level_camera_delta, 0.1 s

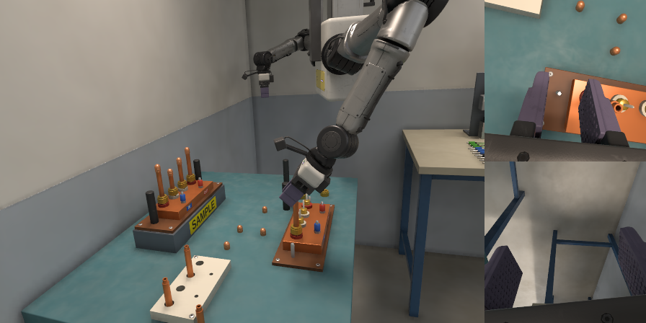R 102 196 1741, 0 100 0, 7 0 100, 94. L 90 331 749, -61 77 19, 30 0 95, 32. Base. Camera 519, -2 30 95, 100 8 0

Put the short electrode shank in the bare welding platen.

R500500500 L454505456500473500500 B500500500
